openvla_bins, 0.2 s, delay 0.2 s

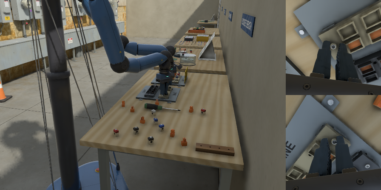R 130 -17 1545, 0 94 34, -81 20 -55, 14. L 176 -79 1715, 0 94 35, -81 20 -55, 14. Base. Camera 564, 0 -94 -34

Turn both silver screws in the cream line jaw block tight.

128 133 130 128 87 113 37 128 132 130 128 87 113 39 128 128 128
